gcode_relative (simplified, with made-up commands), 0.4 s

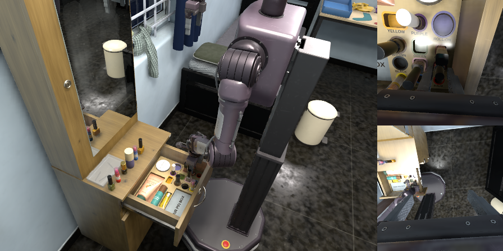R 392 -210 1241, 0 0 -100, 0 -100 0, 110. L 218 54 619, 1 0 -100, 0 -100 0, 28. Base. Camera -35 886 1730, 25 -69 -68, -91 -41 8

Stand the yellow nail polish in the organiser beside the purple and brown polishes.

T2 G91 G1 X16.8 Y5.7 Z40.4
